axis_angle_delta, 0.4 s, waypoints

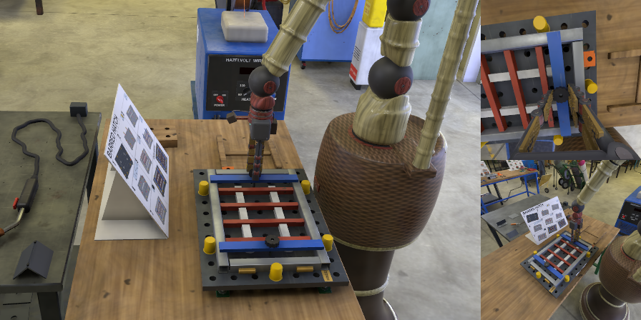R 430 101 106, 0 0 -100, -8 -100 0, 34. Base. Camera 694 1384 933, -14 -84 -52, -99 12 7

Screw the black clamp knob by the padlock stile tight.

position: 0.0 0.0 0.0; rotation: 0.00 0.00 -1.00 34.6; gripper: 0.0
base: 0.0 0.0 0.0
